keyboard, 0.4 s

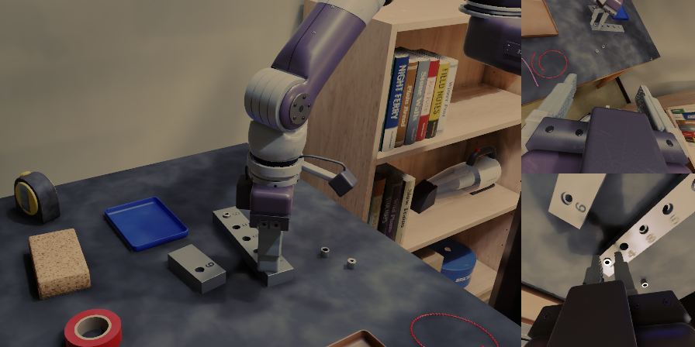R 34 450 636, 1 100 1, 11 -1 99, 21. L 380 275 627, -80 55 23, 4 -33 94, 94. Camera 1302, 2 46 89, 100 -5 0

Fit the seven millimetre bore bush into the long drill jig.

R> d3 r12 w1 q1 z3
